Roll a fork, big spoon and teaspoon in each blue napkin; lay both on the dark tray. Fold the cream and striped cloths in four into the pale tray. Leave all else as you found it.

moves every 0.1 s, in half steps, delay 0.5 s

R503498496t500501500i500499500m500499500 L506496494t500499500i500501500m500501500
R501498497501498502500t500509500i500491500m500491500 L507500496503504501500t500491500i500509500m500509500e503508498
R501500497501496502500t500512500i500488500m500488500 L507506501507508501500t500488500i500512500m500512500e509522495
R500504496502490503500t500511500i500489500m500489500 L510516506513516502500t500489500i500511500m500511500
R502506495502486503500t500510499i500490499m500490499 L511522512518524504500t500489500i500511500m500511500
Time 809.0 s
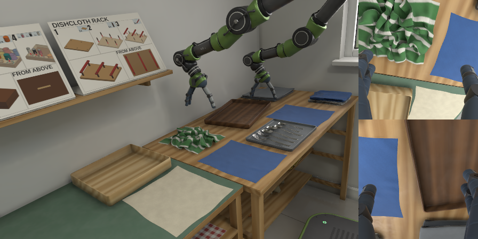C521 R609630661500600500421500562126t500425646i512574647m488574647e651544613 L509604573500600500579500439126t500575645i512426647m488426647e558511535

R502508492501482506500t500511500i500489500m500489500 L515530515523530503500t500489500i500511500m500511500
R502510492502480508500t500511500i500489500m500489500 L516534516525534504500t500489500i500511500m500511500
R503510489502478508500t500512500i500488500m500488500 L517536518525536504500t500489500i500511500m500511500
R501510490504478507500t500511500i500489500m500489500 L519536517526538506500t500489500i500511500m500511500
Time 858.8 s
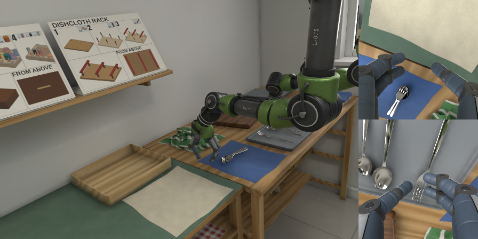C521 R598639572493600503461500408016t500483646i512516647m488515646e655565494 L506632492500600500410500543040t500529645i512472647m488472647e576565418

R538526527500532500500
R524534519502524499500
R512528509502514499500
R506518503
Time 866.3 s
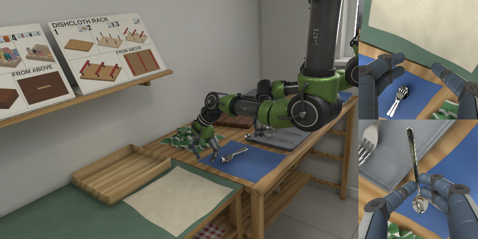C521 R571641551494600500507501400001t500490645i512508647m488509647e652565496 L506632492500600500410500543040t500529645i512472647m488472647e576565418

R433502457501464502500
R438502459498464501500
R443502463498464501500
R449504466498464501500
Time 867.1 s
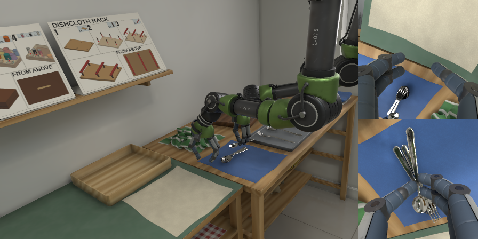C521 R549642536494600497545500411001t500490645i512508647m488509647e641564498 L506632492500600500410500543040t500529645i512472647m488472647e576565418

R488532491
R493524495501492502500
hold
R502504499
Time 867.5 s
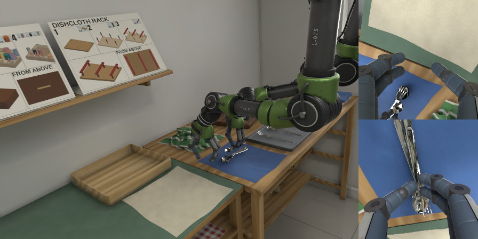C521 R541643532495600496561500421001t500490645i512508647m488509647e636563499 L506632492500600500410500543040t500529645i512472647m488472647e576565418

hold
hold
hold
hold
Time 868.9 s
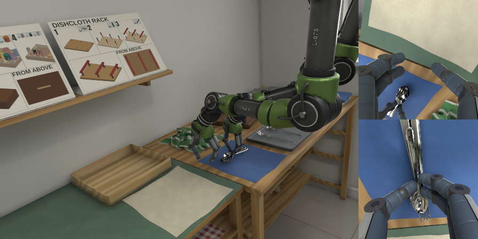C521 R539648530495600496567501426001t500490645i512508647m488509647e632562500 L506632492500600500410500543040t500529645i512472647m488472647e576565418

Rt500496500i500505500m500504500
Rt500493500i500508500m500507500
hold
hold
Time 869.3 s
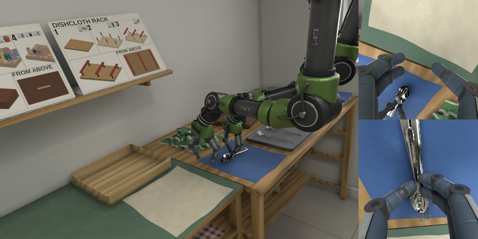C521 R539648531495600496567501426003t500489646i512509647m488509647e632562500 L506632492500600500410500543040t500529645i512472647m488472647e576565418

hold
hold
hold
R502486499 L501498502t500495500i500505500m500505500
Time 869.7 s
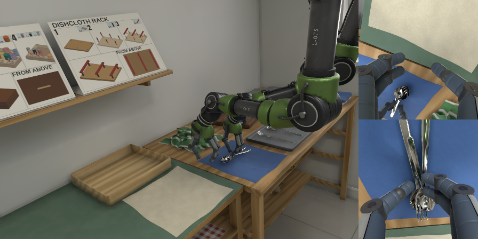C521 R539648531495600496567501426013t500484646i512514647m488514647e632562500 L506632492500600500410500543040t500529645i512472647m488472647e576565418

R501472502 L502496503
R503456505 L501494511t500495500i500505500m500505500
R503448510 L503492517500502500500t500495500i500505500m500505500
R503446517499500498500 L503490526500508500500t500495500i500505500m500505500
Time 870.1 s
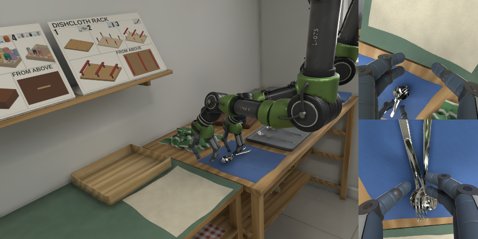C521 R539648531495600496567501426020t500481646i512518647m488518647e632562500 L506632492500600500410500543040t500529645i512472647m488472647e576565418

R501448522 L505490534500514500500t500496499i500503499m500503499
R500452530500498496500 L506490543499518498500t500488496i500510497m500510497
R501456534 L508490551499520498500t500497499i500503499m500503499
R500458541502498495500 L510490559499520498500t500492497i500507498m500507498
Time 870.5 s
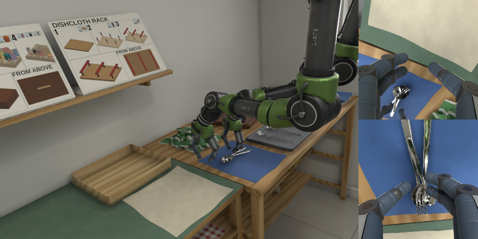C521 R539644531495600496567501426020t500481646i512518647m488518647e633562499 L506631493500600500410500543030t500524645i512477647m488477647e575565418

R500462546 L514490566499520498500t500505503i500497502m500497502
R500464550503498496500 L516488574499520498500
R501468555503498496500 L518488582499520498500
R502472561 L518488590500520500500
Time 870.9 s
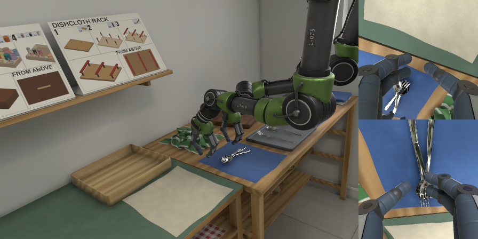C521 R539636535496600496568500426020t500481646i512518647m488518647e634563500 L506630499500600500413500549014t500515643i512484645m488484645e574565421

R500476566501498497500 L521488598500520500500t500501500i500499500m500499500
R500482569501498497500 L522488600500518500500
R500488569501498497500 L523488599499516498500
R499490560501498497500 L519490588501514497500
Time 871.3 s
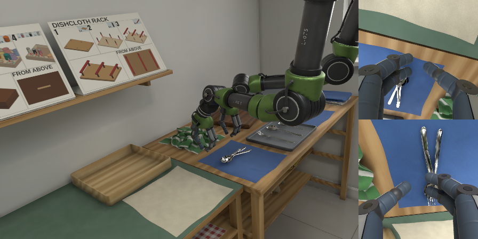C521 R539630542498600497568499427020t500481646i512518647m488518647e632562502 L508629509501600499419502559017t500517645i512483647m488483647e570565427

R502494549 L517490571502512499500
R500496530501500497500 L511492544
hold
R502498503502500499500
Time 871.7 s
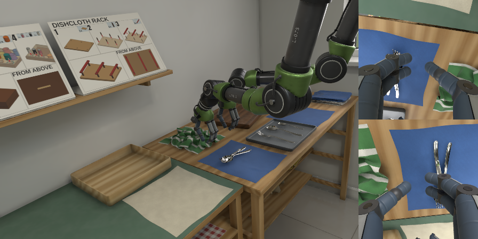C521 R538627553500600497569498428020t500481646i512518647m488518647e629561505 L511627525501600498426502567020t500519646i512482647m488482647e565562437

L502498499
hold
hold
R501502497 L500504500
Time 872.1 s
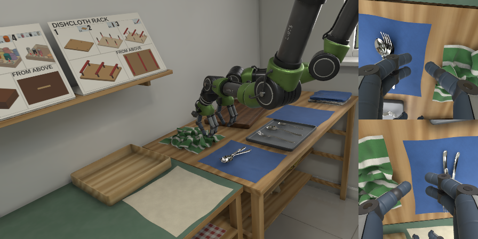C521 R538626561502600497570497428020t500481646i512518647m488518647e626559509 L513626536502600498430503572020t500519646i512482647m488482647e562559447

R501514497e497514502 L502514499e497514504
R501532497e497532502 L501532497e497532504
R502550499e497548502 L501550497e497548504
R502564499e495554503 L501564497e497554506
R500562500e495554503 L502564499e497554506
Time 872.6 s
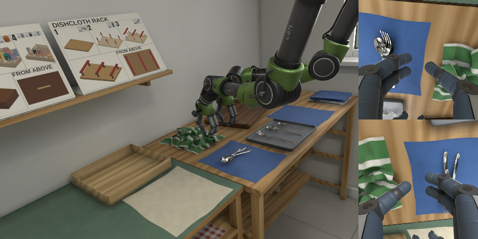C521 R538626561502600498570497428020t500481646i512518647m488518647e626559509 L513626536502600498430502572020t500519646i512482647m488482647e562559447

R502560499e497554502 L502560499e498554505
R501554497e497554502 L502554499500500500500e497554504
R501554497e498554501 L502554499e497554504
R501552497e497554502 L501552497e497554504
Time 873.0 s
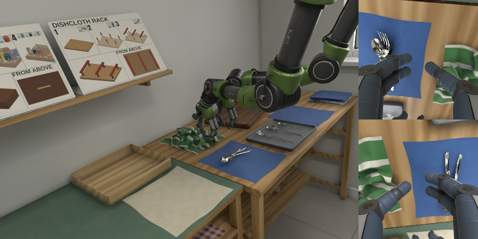C521 R538630561502600498570497428020t500481646i512518647m488518647e625563509 L513630536502600498430502572020t500519646i512482647m488482647e562563447

R502544499e498554501 L501542497e499554503
Re498542501 L501526497e498542501
hold
hold
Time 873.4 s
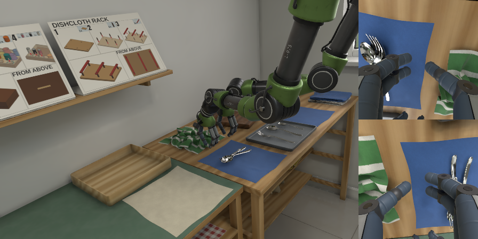C521 R538641561502600498570497428020t500481646i512518647m488518647e625572509 L513641537502600498430502572020t500519646i512482647m488482647e562571448

hold
hold
hold
hold
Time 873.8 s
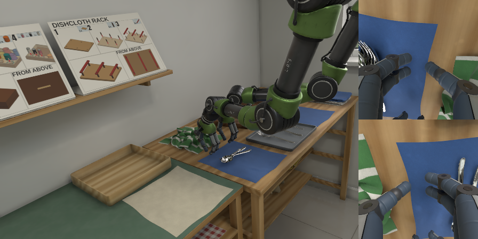C521 R538648561502600498570497428020t500481646i512518647m488518647e625580509 L513648536502600498430503572020t500519646i512482647m488482647e562580447

R501502497 L502502499
R501506497 L502504499
R501510497 L502510499
R501514497 L502512499
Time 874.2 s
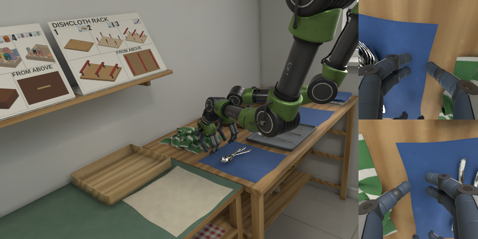C521 R538648561502600498570497428020t500481646i512518647m488518647e626582509 L513648536502600498430503572020t500519646i512482647m488482647e562581447

R501514497 L503516496
R503516496 L503516496
R503514496 L503514496
R503510496 L503512496
L502506499
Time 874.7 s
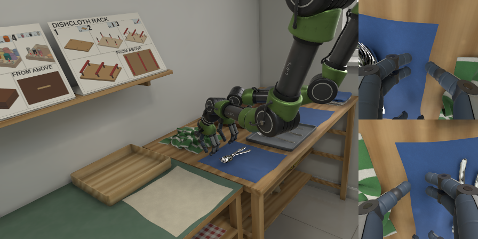C521 R538649561502600498570497428020t500481646i512518647m488518647e625582509 L513649536502600498430503572020t500519646i512482647m488482647e562581447

R502502499
hold
hold
hold
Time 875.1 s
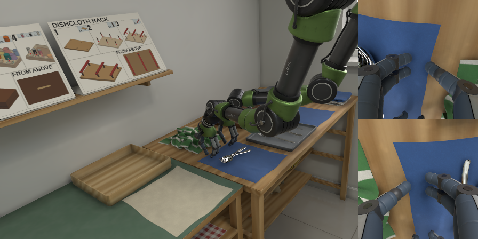C521 R538652561502600498570497428020t500481646i512518647m488518647e625581509 L513652536502600498430503572020t500519646i512482647m488482647e562581448

hold
R502502499 L501500497
R502504499 L501504497
R502506499 L501506497
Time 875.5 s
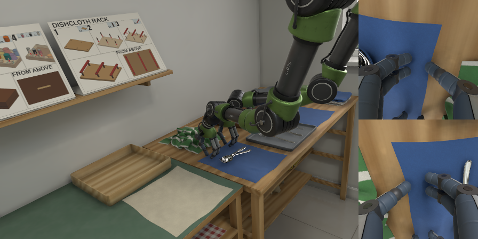C521 R538653560502600498570497428020t500481646i512518647m488518647e625581509 L513653536502600498430503572020t500519646i512482647m488482647e562581448

R501504497 L502508499
R501506497 L502508499
Lt500501500
L503506496
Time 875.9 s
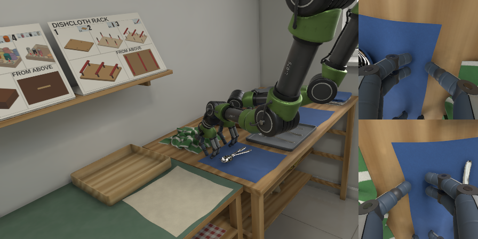C521 R538653560502600498570497428020t500481646i512518647m488518647e625581509 L513653536502600498430503572020t500519646i512482647m488482647e562581448

hold
L503504496t500502501
hold
Rt500499501i500499499 Lt500503501
